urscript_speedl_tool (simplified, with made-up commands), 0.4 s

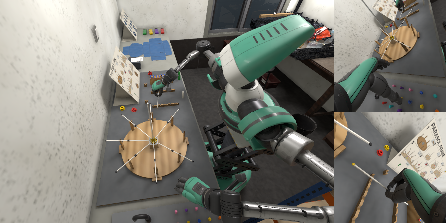R -80 743 866, 2 98 21, -100 1 6, 0, tips 15 37 124, 16 55 126, 6 44 68, -10 40 60, -21 40 54. L 91 649 181, 0 100 -1, 68 -1 -73, 96, tips 15 12 123, 21 -106 124, 4 -106 125, -12 -107 122, -28 -104 102. Base. Camera 826, -1 73 69, 100 2 0

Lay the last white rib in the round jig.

right: speedl(in_tool([0.151, -0.114, -0.127, 0.31, 0.06, 0.73]), a=5)
right: rq_move(255)
right: set_thumb([0.000, 0.000, 0.000])
right: set_index([0.000, 0.000, 0.000])
right: set_middle([0.000, 0.000, -0.006])
right: set_ring([0.000, 0.003, -0.008])
right: set_little([-0.001, 0.003, -0.006])
left: speedl(in_tool([0.000, 0.000, 0.000, 0.00, 0.00, 0.00]), a=5)
left: rq_move(0)
left: set_thumb([0.000, 0.000, 0.000])
left: set_index([0.000, 0.000, 0.000])
left: set_middle([0.000, 0.000, 0.000])
left: set_ring([0.000, 0.000, 0.000])
left: set_little([0.000, 0.000, 0.000])
set_base([0.000, 0.000, 0.000])
